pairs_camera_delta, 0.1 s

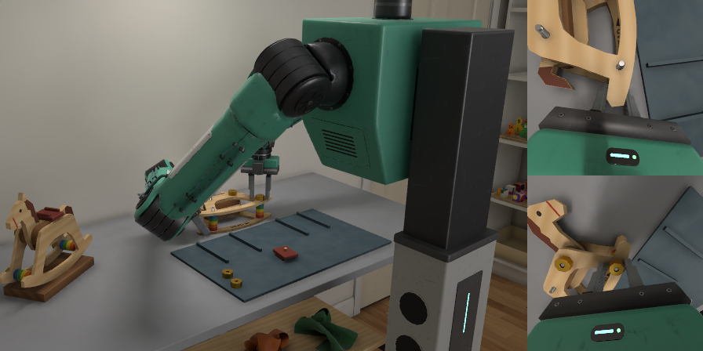R -11 58 1750, -2 95 30, 99 6 -14, 37. L -174 154 1653, 50 73 46, 38 29 -88, 26. Base. Camera 673, 2 -95 -31

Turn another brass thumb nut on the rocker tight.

R: position x=+0 y=-3 z=-1 rotation rx=+0.0 ry=+0.1 rz=+0.2 | L: position x=+0 y=-1 z=-1 rotation rx=-0.1 ry=+0.1 rz=+0.0 grip=-1 | base forward=+0 left=+0 turn_left=+0.0
